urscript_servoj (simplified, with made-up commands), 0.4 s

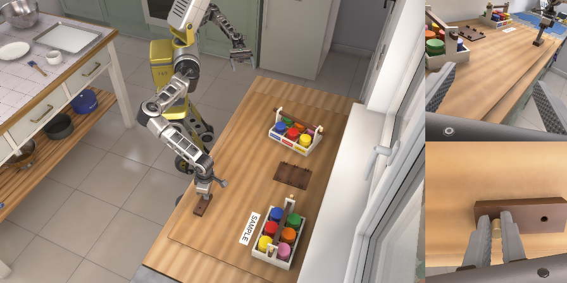R joints 72 126 -100 91 -79 66 -19, 90 -654 54, 0 0 -100, -34 -94 0, 12. L joints 71 60 -88 128 -30 20 -80, 335 7 204, 2 -98 -18, -100 -2 0, 90. Torso joints 417. Base. Camera 95 -1518 1328, 3 67 -74, 100 -8 -4
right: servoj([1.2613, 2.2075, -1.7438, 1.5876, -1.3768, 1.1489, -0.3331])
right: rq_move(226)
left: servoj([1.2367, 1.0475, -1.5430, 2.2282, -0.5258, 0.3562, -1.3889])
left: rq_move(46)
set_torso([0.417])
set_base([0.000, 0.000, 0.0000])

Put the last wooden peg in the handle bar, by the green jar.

right: servoj([1.2214, 2.2486, -1.6308, 1.6123, -1.3544, 1.2314, -0.3612])
right: rq_move(254)
set_base([0.000, 0.000, -0.0001])
